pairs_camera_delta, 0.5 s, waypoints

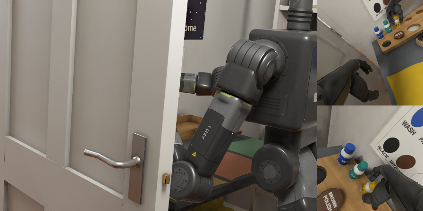R -186 79 1877, -8 97 23, -92 -16 35, 47, tips 15 15 125, 24 78 126, 6 78 126, -10 40 66, -22 40 59. L -126 124 1516, -8 98 20, 84 18 -51, 57, tips 15 -11 124, 24 -83 125, 6 -83 126, -10 -40 66, -21 -39 60. Base. Camera 537, 8 -98 -20

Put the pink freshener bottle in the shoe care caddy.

R: position x=+17 y=-56 z=-15 rotation rx=+0.0 ry=+0.3 rz=+0.1 grip=+1 thumb thumb_x=+0 thumb_y=+0 thumb_z=+0 index index_x=+0 index_y=+0 index_z=+0 ring ring_x=+0 ring_y=+1 ring_z=+0 little little_x=+0 little_y=+0 little_z=+0 | L: thumb thumb_x=+0 thumb_y=+0 thumb_z=+0 index index_x=+0 index_y=+0 index_z=+0 middle middle_x=+0 middle_y=+0 middle_z=+0 ring ring_x=+0 ring_y=+0 ring_z=+0 little little_x=+0 little_y=+0 little_z=+0
